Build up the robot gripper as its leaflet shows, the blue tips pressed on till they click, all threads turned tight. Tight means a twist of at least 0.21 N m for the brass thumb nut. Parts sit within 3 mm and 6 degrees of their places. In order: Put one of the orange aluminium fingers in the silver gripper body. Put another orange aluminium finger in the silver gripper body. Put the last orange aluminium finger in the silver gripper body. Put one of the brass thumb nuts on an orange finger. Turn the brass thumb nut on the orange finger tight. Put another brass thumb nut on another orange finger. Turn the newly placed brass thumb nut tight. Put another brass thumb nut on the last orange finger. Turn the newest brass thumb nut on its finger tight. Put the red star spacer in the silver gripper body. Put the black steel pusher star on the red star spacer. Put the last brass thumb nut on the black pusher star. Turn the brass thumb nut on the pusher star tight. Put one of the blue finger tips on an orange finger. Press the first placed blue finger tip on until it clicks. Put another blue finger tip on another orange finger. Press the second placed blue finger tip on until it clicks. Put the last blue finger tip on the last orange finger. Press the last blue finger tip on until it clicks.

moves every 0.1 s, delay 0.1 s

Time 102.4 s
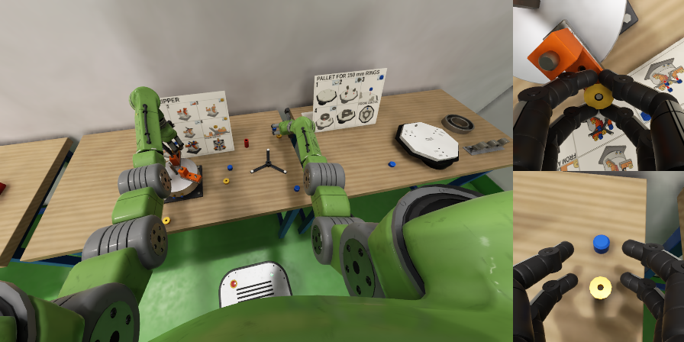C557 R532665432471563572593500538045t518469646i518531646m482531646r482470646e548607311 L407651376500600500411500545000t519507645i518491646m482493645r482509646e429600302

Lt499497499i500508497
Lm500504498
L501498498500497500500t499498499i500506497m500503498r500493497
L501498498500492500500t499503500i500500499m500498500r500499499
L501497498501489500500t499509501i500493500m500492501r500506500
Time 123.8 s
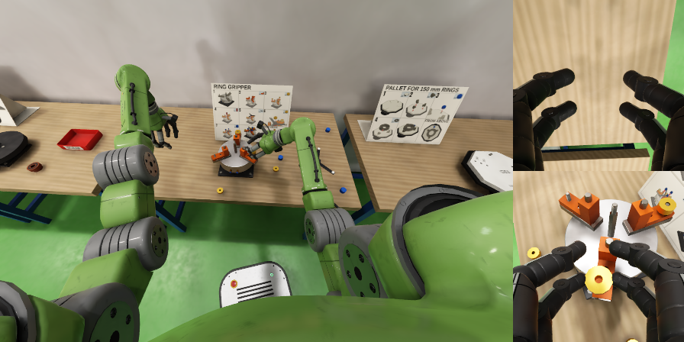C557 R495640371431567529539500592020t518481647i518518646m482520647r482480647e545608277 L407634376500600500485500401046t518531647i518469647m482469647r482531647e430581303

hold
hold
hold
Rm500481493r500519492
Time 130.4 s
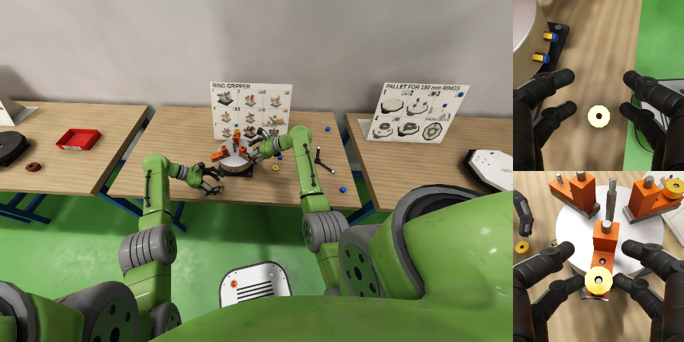C557 R494648372430566529539500592044t518470647i518530646m482523645r482477644e545614277 L458668343574566510513500401046t518531647i518469647m482469647r482531647e438612265

Rr500494502
hold
hold
R500500499m500501500
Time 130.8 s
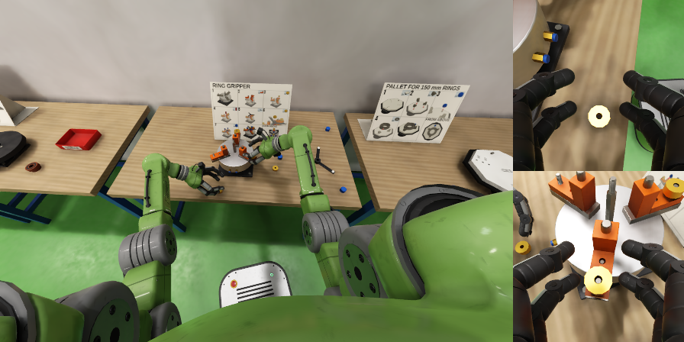C557 R494649372431566529539500592044t518470647i518530646m482529646r482472646e545614277 L458668343574566510513500401046t518531647i518469647m482469647r482531647e438612265

Rr500499500
hold
hold
R500490498499500498500 Le499495502
R500483498498500496500t500503500i500498500m500497500r500503500e498493506 Le499494502
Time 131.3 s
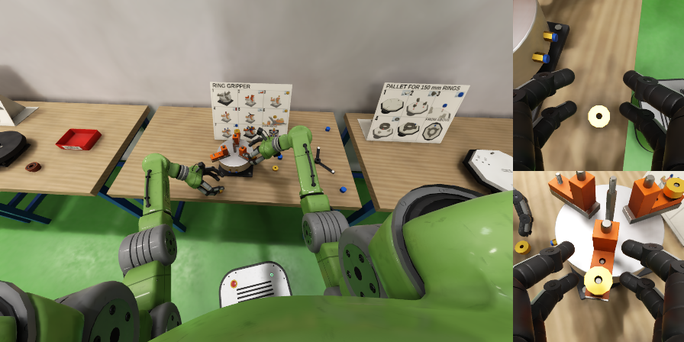C557 R494649372431566529539500592044t518470647i518530646m482530647r482470647e544614277 L458668343574566510513500401046t518531647i518469647m482469647r482531647e438612265

R500487499496500491500t500509500i500492500m500492500r500509500
R500496499494500486500t500512500i500488500m500488500r500512500
R499496500494500484500t500504499i500495499m500495499r500505499
R500498499493500484500t500514495i500480493m500480493r500520492
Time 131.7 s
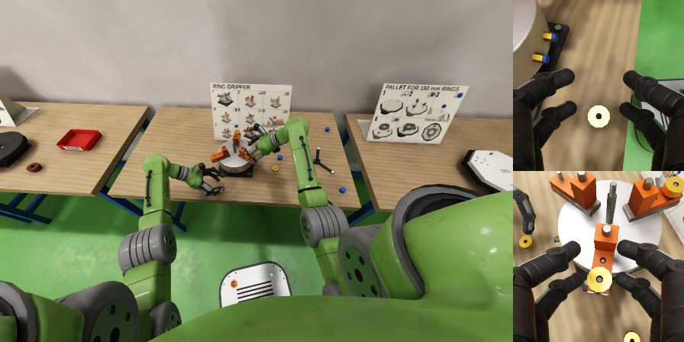C557 R494645372440576525539500592029t518478647i518524647m482523647r482477647e543611281 L458669343574566510513500401046t518531647i518469647m482469647r482531647e438612266

R500497499493500484500t500502500i500497500m500497500r500503500
R500498499493500484500t500507498i500491497m500491497r500510497
R500498499493500484500t500515494i500481491m500480491r500520491
R500498499493500484500t500497501i500504502m500505502r500495502
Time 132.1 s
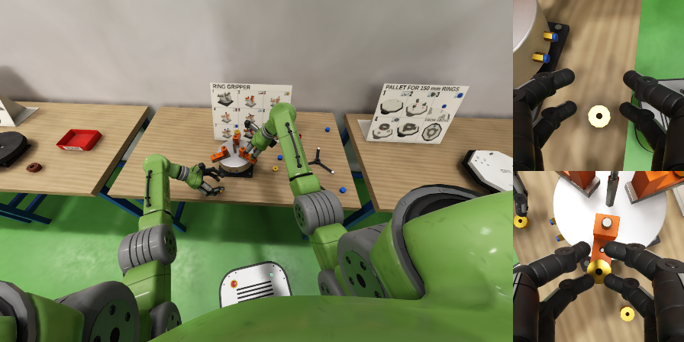C557 R494645372459590517539500592012t518485645i518513644m482513644r482488644e538604288 L459669343574566510513500401046t518531647i518469647m482469647r482531647e438612266

R500498499494500483500i500510505
R500498499494500484500
R500498498494500485500
R500498499494500486500t500499501
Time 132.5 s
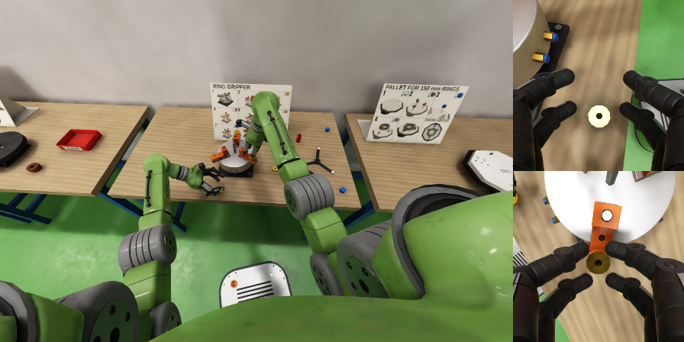C557 R495645372482598507539500592016t518483646i518516646m482516646r482485646e532597295 L459669343574566510513500401046t518531647i518469647m482469647r482531647e438612265

R501499499495500489500
R501499499497500492500
hold
hold
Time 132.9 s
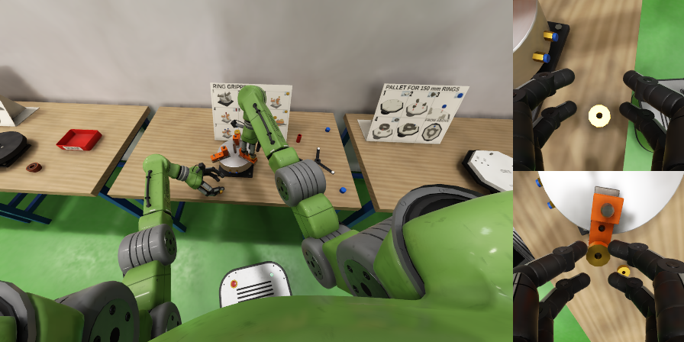C557 R496645371498600500539501592018t518482647i518517646m482517646r482483646e527592300 L459669343574566510513500401046t518531647i518469647m482469647r482531647e438612265

hold
hold
hold
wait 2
R501499499
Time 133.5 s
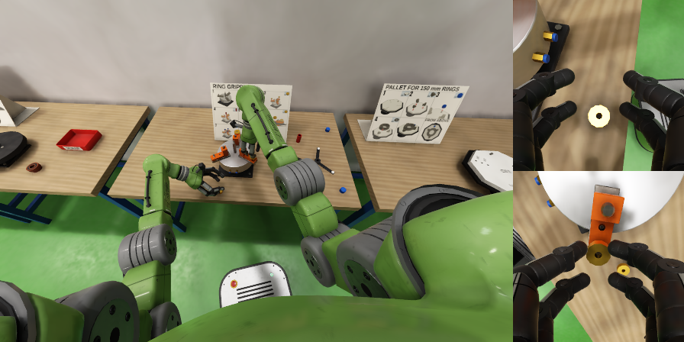C557 R496645371500600500539500592018t518482647i518517646m482518646r482483646e526591301 L459669343574566510513500401046t518531647i518469647m482469647r482531647e438612265

R502499498500496499500
R502499498500477499500
R501500499500457500500
R500500499500448500500
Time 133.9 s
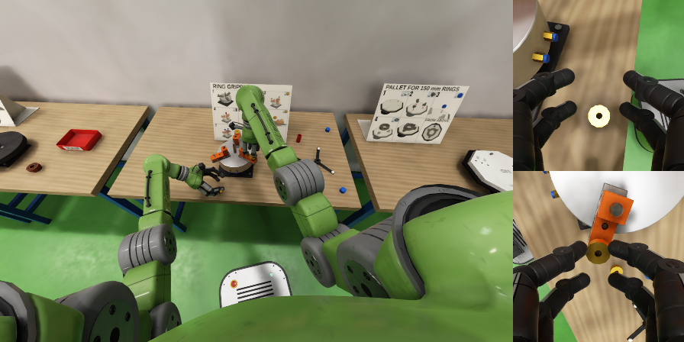C557 R496645371501600500516500599018t518482647i518517646m482518646r482483646e526592301 L459669343574566510513500401046t518531647i518469647m482469647r482531647e438612265

R500499499500446500500
R500499499499446500500
R501499499499446500500
R501499499500446500500
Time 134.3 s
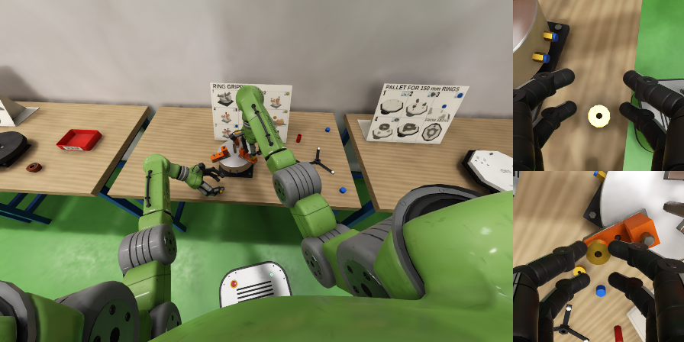C557 R496645371501600500449500586018t518482647i518517646m482518646r482483646e526596301 L459669343574566510513500401046t518531647i518469647m482469647r482531647e438612265

R501500499500446500500
R500500499500446500500
R500499499500446500500
R501499499499446500500
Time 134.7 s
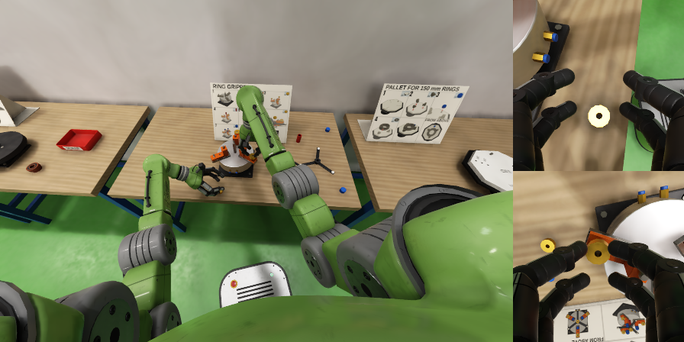C557 R496645371500600500402500522018t518482647i518517646m482518646r482483646e525600302 L459669343574566510513500401046t518531647i518469647m482469647r482531647e438612265

R501499499499446500500
R501499499500446500500
R500499498500446500500
R500499498500446500500e499501502
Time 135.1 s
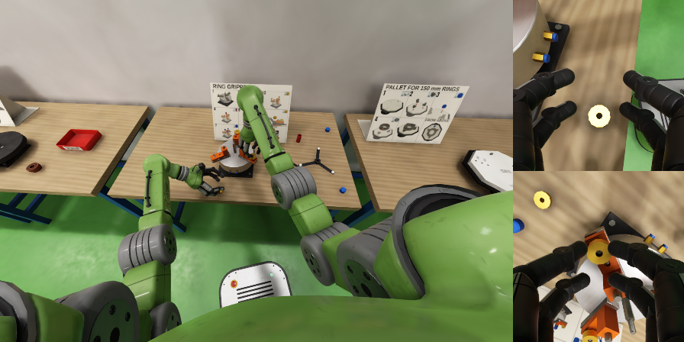C557 R496645371500600500423500436018t518482647i518517646m482518646r482483646e525603303 L459669343574566510513500401046t518531647i518469647m482469647r482531647e438612265

R501499499500446500500
R501499499500446500500e500500502
R501500499500446500500e500499501 Le499504501
R500500499500446500500e500498501
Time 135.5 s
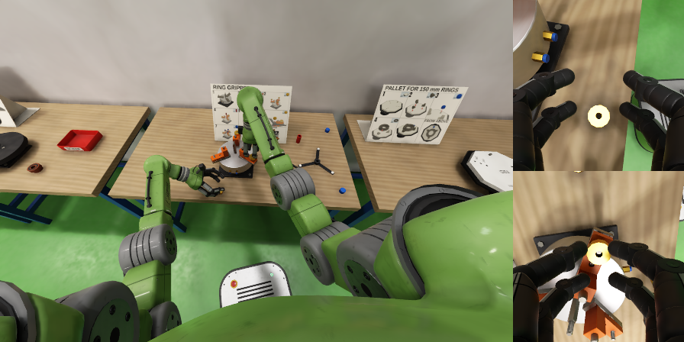C557 R496646371501600500483500401018t518482647i518517646m482518646r482483646e525605303 L459670343574566510513499401046t518531647i518469647m482469647r482531647e438612266

R501500498500446500500
R501498499500445500500e500502503
R501500499500449500500
R500506499500468500500
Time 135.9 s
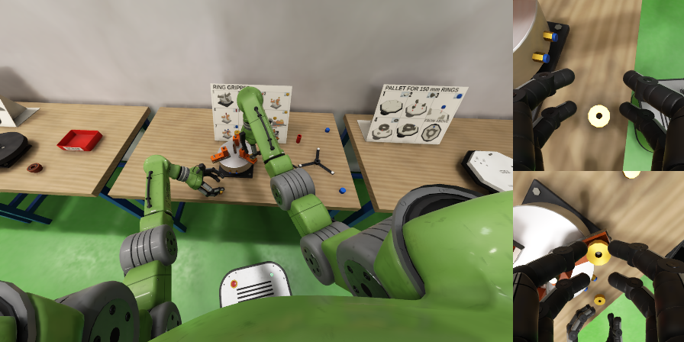C557 R496646371501600500560500420018t518482647i518517646m482518646r482483646e525605303 L459670343574566510513500401046t518531647i518469647m482469647r482531647e438613265

R501513499t500503500i500498500m500498500r500502500
R501516499t500505500i500496500m500496500r500504500
R501514498t500505500i500496500m500496500r500504500
R501508498i500496500m500496500r500504500
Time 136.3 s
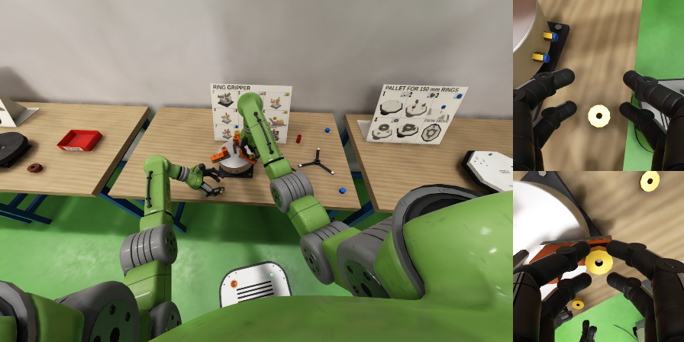C557 R496652371501600500580499440012t518486647i518515646m482515646r482485646e525609303 L459670343574566510513500401046t518531647i518469647m482469647r482531647e438613265

Rt500504499i500495499m500496499r500505499
Rt500509496i500488495m500488495r500512495
Rt500513494i500483492m500483492r500518492
R500499499500503500500t500509496i500488495m500488495r500513494
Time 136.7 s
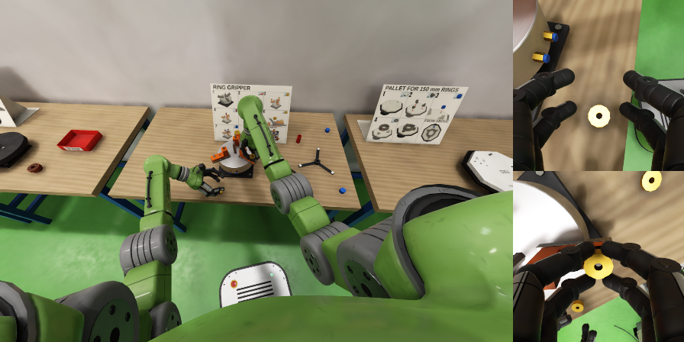C557 R496653371501600500580499440004t518490646i518510646m482511646r482489646e525611302 L459670343574566510513500401046t518531647i518469647m482469647r482531647e438613265

R500498499500522500500t500505498i500492497m500490496r500511496
R500498499500543500500t499503499i500494498m500493498r500508497
R501498499501553500500t499502499i500495498m500494498r500506498
R501498499501555500500t499501500i500497499m500496499r500504499
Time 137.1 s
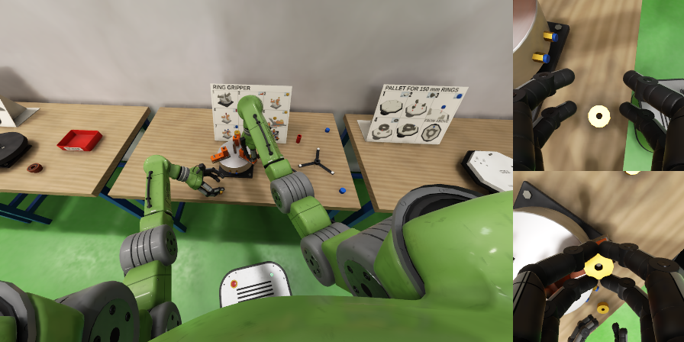C557 R496653371501600500548499412000t519493645i518508645m482509645r482491645e525609302 L459670343574566510513500401046t518531647i518469647m482469647r482531647e438613265

R500499499501555500500t499500500i500498500m500497499r500503499
R500499499500555500500t500499500i500499500m500498499r500502499
R500499499500555500500t500499500i500499500m500499500r500501499
R500499499500554500500t500499500i500501500
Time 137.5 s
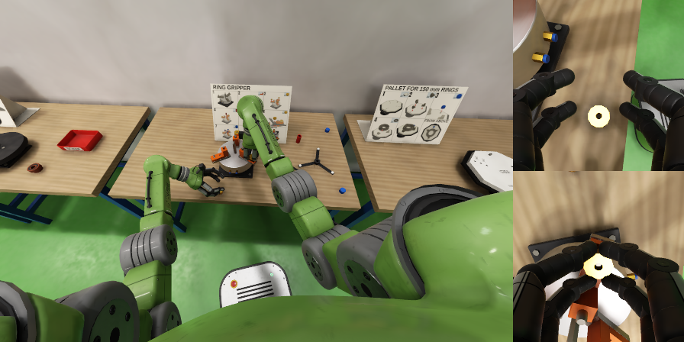C557 R496653371500600500468500405001t519491645i518508645m482510646r482490646e526605301 L459670343574566510513500401046t518531647i518469647m482469647r482531647e438613265

R500499499501554500500t499500501m500499500r500501500
R501499499501555500500m500499500r500501500
R500499499500555500500
R500499500500555500500i500501501m500499500r500501500
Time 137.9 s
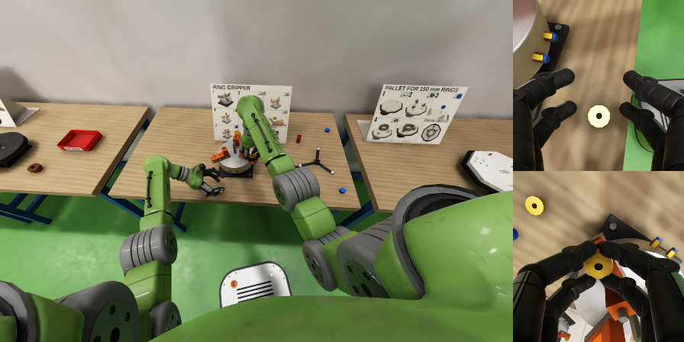C557 R496653371501600500409501458001t519491646i518509645m482511646r482489646e526600300 L459670343574566510513500401046t518531647i518469647m482469647r482531647e438613266

R500499500500555500500m500499500e500497502
R501499499501555500500m500500499
R501500499501555500500
R500500499500555500500
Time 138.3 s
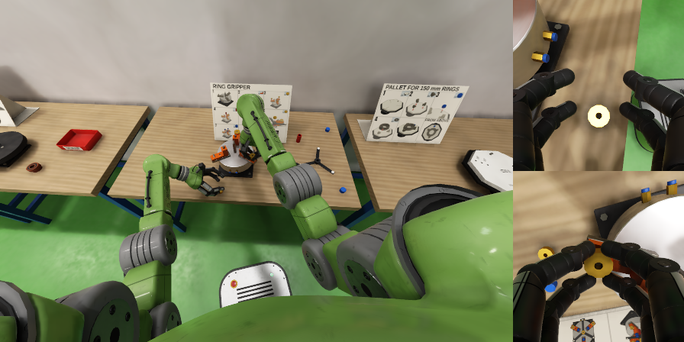C557 R496652371501600500408501538004t518490647i518510646m482511646r482489646e526597300 L459669343574566510513500401046t518531647i518469647m482469647r482531647e438613265

R501500499500554500500t500501499
R501499499500554500500i500501500m500500501
R501499499501555500500
R501499499501555500500t500501500m500499500r500499500
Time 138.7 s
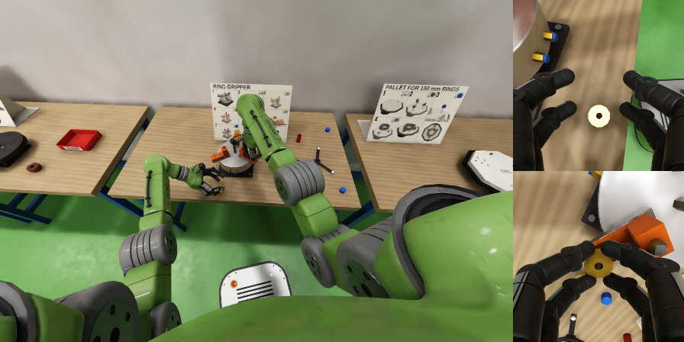C557 R496652371501600499464501593005t518489647i518510646m482512646r482490646e526592300 L459669343574566510513500401046t518531647i518469647m482469647r482531647e438613265

R500499499501555500500
R501500499500555500500
R501499499500554501500
R501499499501555500500
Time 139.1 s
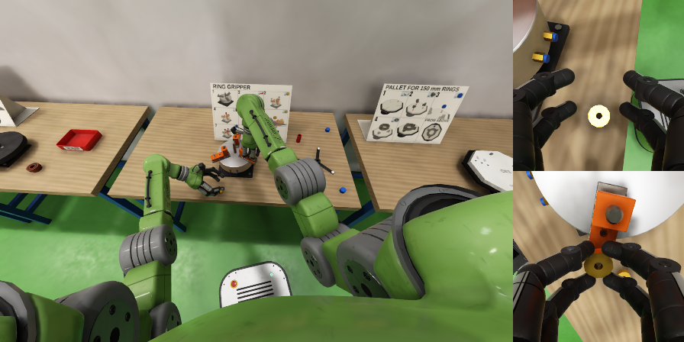C557 R496652371501600499544500590005t518489647i518511646m482512646r482489646e526590300 L459669343574566510513500401046t518531647i518469647m482469647r482531647e438613265

R500500499501555500500
R500499499501555500500
R501499499500555500500
R501499499500551500500
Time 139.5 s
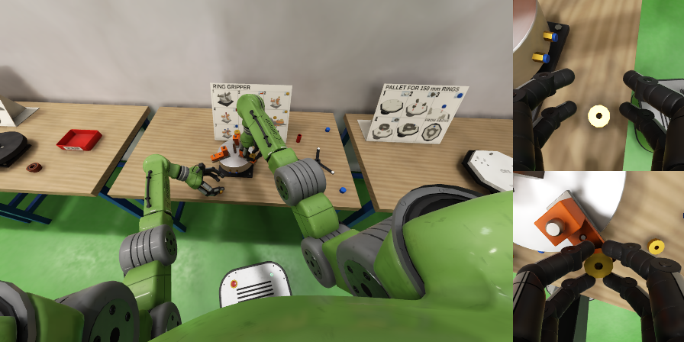C557 R496652371500600500596500529006t518489647i518511646m482512646r482489646e526590300 L459669343574566510513500401046t518531647i518469647m482469647r482531647e438613265

R501499499500532500500t500501500
Rt500499500m500501500
Rt500498500i500502500m500502500r500498500
Rt500498500i500503500m500503500r500497500
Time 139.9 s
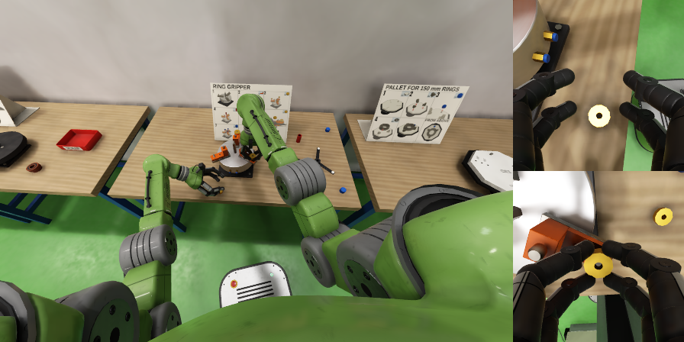C557 R496652371500600500600500491006t519489647i518511646m482512646r482489646e526590300 L459669343574566510513500401046t518531647i518469647m482469647r482531647e438613265

Rt500497500i500504500m500503500r500497500
R500500499t500494500i500505500m500505500r500494500
Rm500503500
Rt500497499r500497500
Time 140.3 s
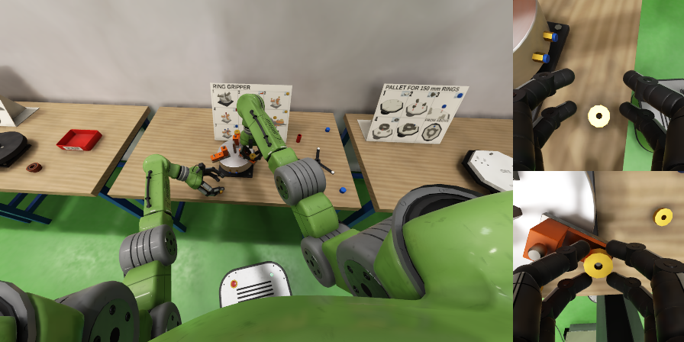C557 R496652371500600500600500491014t518485647i518515646m482516646r482485646e526590300 L459669343574566510513500401046t518531647i518469647m482469647r482531647e438613265

hold
R501499499500499500500
R501497499500492500500
R501495499500482500500t500501500
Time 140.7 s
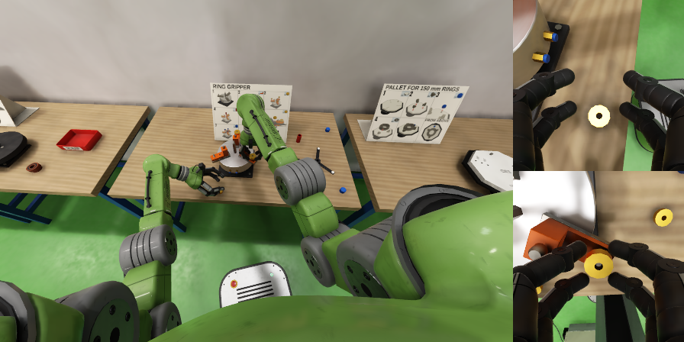C557 R496652371500600500600500492019t518482646i518517646m482517646r482482646e526590300 L459669343574566510513500401046t518531647i518469647m482469647r482531647e438613265

R501496499500466500500
R501498498500452500500
R500499498500446500500
R500499499500444500500
